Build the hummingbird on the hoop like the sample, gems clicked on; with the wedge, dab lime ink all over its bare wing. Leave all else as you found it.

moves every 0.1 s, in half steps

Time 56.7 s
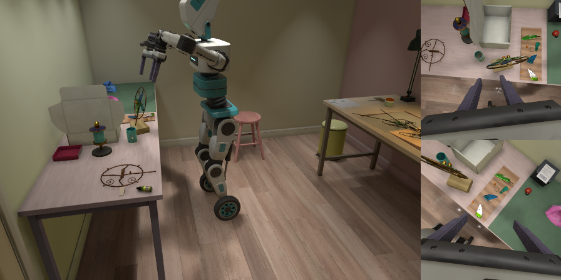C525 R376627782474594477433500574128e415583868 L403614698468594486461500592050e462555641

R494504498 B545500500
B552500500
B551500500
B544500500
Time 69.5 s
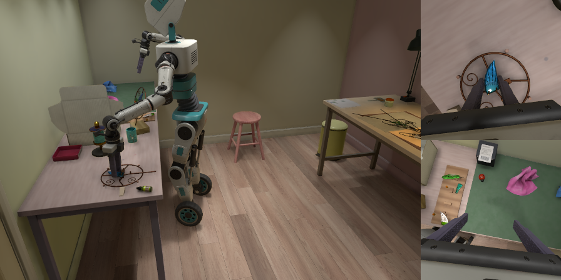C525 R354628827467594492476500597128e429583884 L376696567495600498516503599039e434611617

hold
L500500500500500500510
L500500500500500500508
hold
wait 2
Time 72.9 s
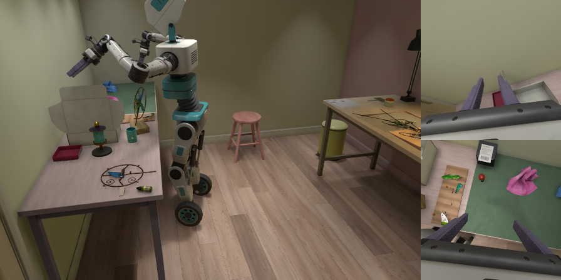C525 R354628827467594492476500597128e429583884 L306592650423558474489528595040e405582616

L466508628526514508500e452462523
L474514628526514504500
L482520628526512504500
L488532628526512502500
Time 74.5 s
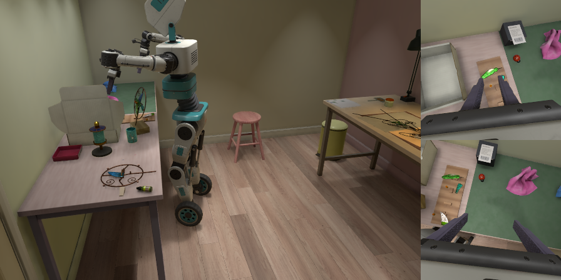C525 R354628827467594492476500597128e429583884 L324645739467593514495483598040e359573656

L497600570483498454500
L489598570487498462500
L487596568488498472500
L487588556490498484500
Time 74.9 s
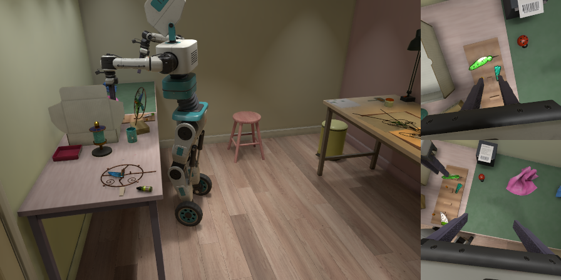C525 R354628827467594492476500597128e429583884 L323667754497600502490497599040e350585683

L487574540496500494500
L488562524e501532536
L490554514
L494548510
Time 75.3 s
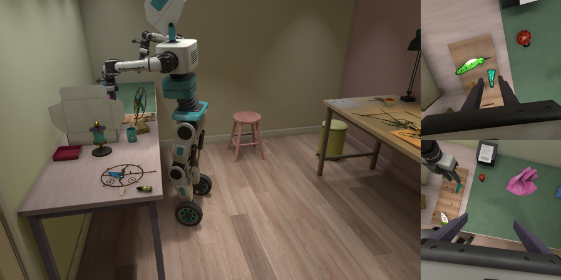C525 R354628827467594492476500597128e429582884 L321681761501600500490500600040e350593695

L498546504500500502500
L498532500
L498514500
hold
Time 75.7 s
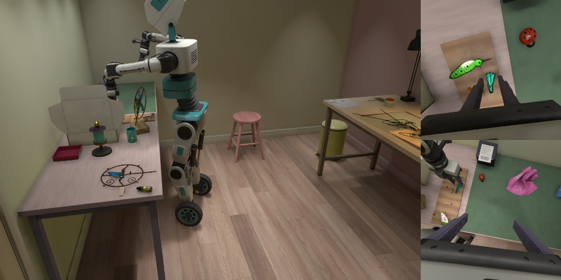C525 R354628827467594492476500597128e429582884 L321688761500600500490500600040e351598697

hold
hold
L500516500
L498532500
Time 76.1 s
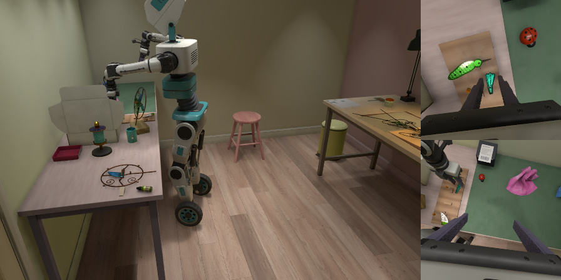C525 R354628827467594492476500597128e429582884 L321691762500600500490500600040e351598697

L500536500
L500528500500500500496
L500516500
hold
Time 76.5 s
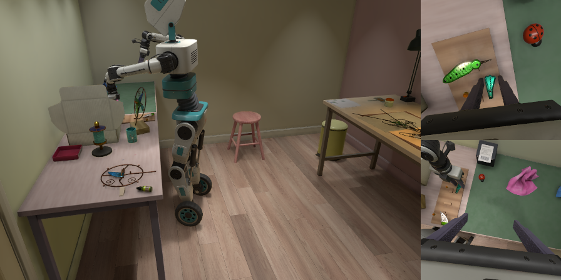C525 R354628827467594492476500597128e429582884 L320696762500600500490500600036e352602698

hold
L500500500500500500496
hold
L500500500500500500496
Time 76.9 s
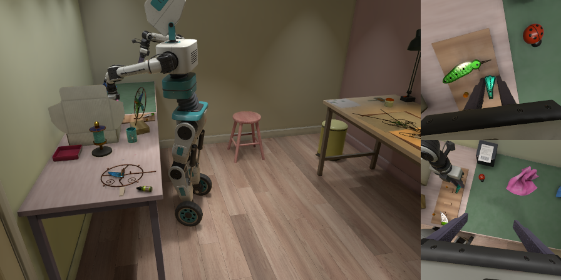C525 R354628827467594492476500597128e429582884 L320696762500600500490500600031e352602698

hold
L500500500500500500496
hold
L500496500500500500496
L500478500
L500454498e492466492
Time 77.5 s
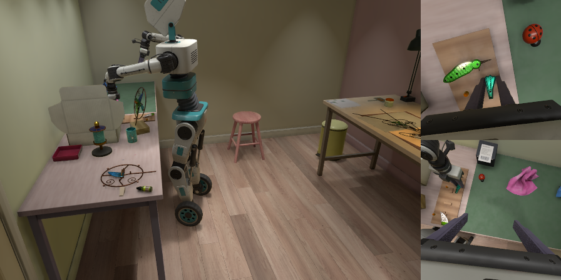C525 R354628827467594492476500597128e429582884 L321694762500600500490500600030e351601698

L500420494
L504394486500500500500
L510386470504502506500
L515390452508506514500e503428412
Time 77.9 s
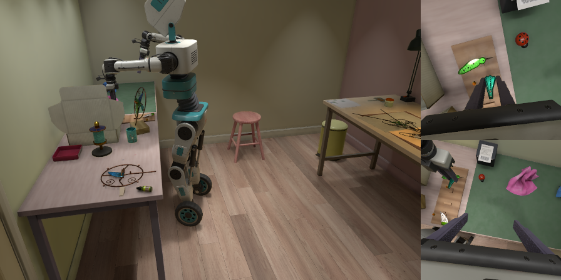C525 R354628827467594492476500597128e429583884 L321673758497600502491498600030e350589689

L515394440512512522500
L515396434514516532500
L511396434513518542500
L503394436511520550500
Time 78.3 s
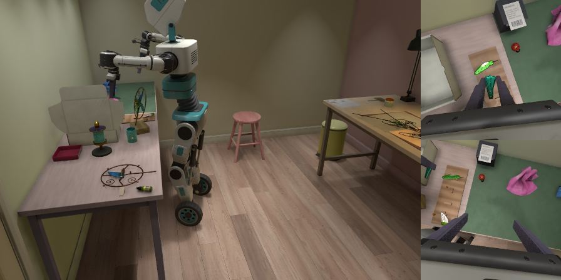C525 R354628827467594492476500597128e429583884 L324649744473595514504487599030e356575662

L483390442509522556500e562468399
L461388447503520560500e561474413
L441392449495518558500e553484435
L427398449489514552500e545488449
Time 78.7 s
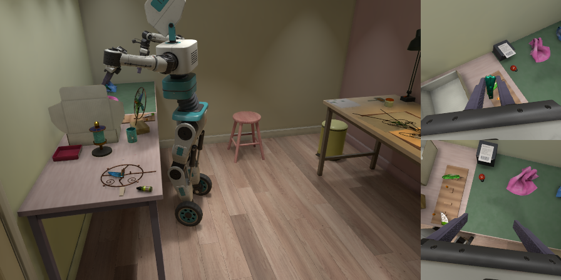C525 R354628827467594492476500597128e429583884 L317625732438575523525490596030e369569642

L429404437481512544500
L437410421473510536500
L451420407466506527500
L466430395462504519500
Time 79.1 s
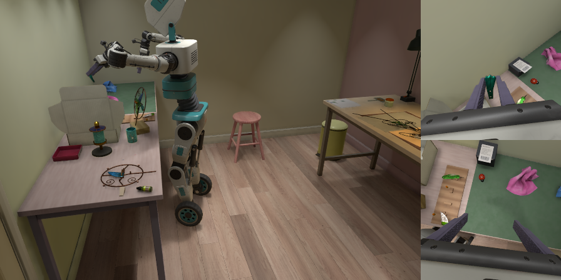C525 R354628827467594492476500597128e429583884 L303605716421560516532516593030e379568633

L478442386462502511500
L486452378462498505500e551504465
L496464374462496501500e551508467
L504470372462496499500e551518467
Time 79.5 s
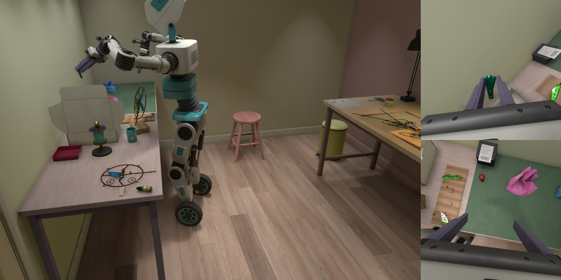C525 R354628827467594492476500597128e429583884 L300594690418557500531544585030e390570625

L510480368462496497500
L518488368462496495500
L526498370462496493500
L532504372462494489500
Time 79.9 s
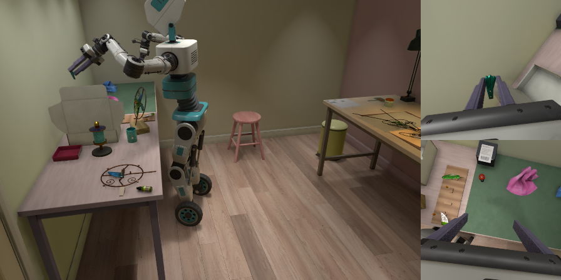C525 R354628827467594492476500597128e429583884 L303592661420557482531565570030e402578618

L540512375464494487500
L546518377466494487500
L554526381466496485500
L560532387466496483500e560558493
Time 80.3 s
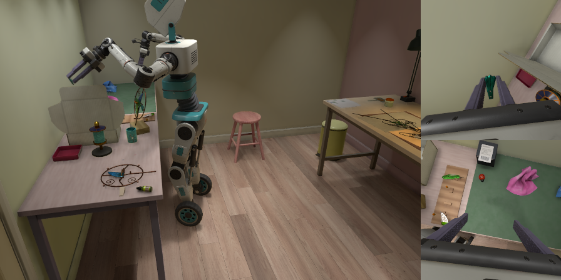C525 R354628827467594492476500597128e429583884 L313596633427558464536577552030e414590614

L564540393468496482500e564558497
L570548399470498478500e566558503
L577556411472500472500e566552507
L583564423477502466500e570546509
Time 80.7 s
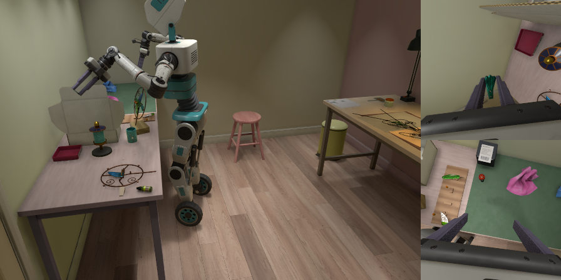C525 R354628827467594492476500597128e429583884 L328606611437559450549580534030e429603614

L591572439483506462500e568536515
L597578455491508458500e566528517
L600584476501508454500e558522517
L602588494511510454500e552518519
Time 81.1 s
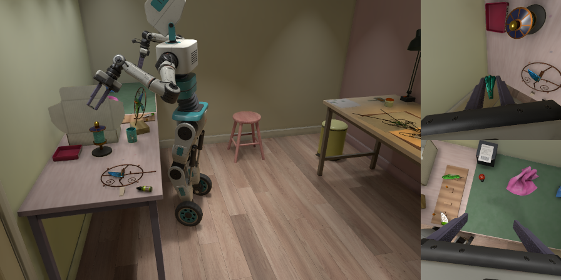C525 R354628827467594492476500597128e429583884 L349623601454573449573564525030e444610618

L600594509519512452500e556494513
L596596515527514452500e558470509
L584600505535518455500e544466507
L570606487539520459500e520476502
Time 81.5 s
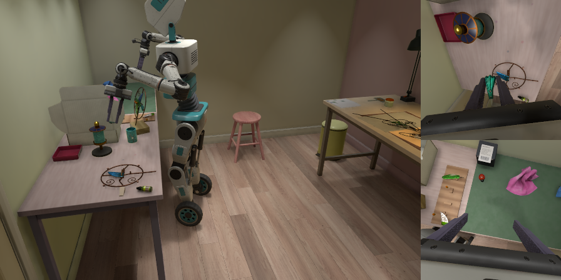C525 R354628827467594492476500597128e429583884 L370644602479592468593529524030e456606620

L553608465539520465500e498488496
L539604449534518473500e482496492
L529598446526514482500e478500492
L523592452518510490500e476502492
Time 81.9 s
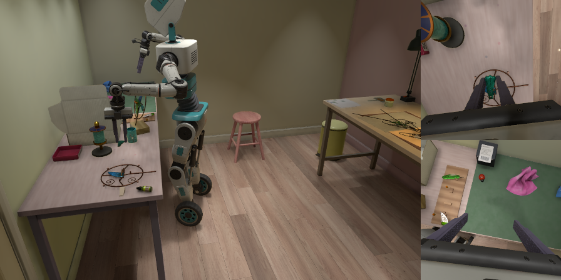C525 R354628827467594492476500597128e429583884 L380668593498600496599503515030e453604619

L515576466508506496500e484506496
L506560478
L502552486498500500500
L502550492
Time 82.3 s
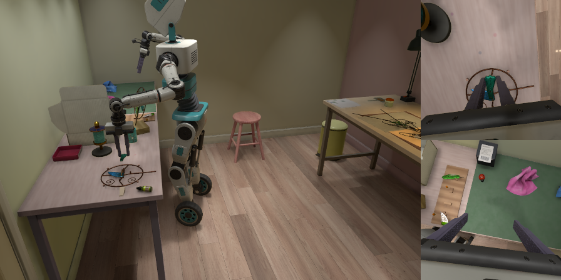C525 R354628827467594492476500597128e429583884 L382682587500600500599500513030e450605618

L502548496
L500540498
L498522498
hold
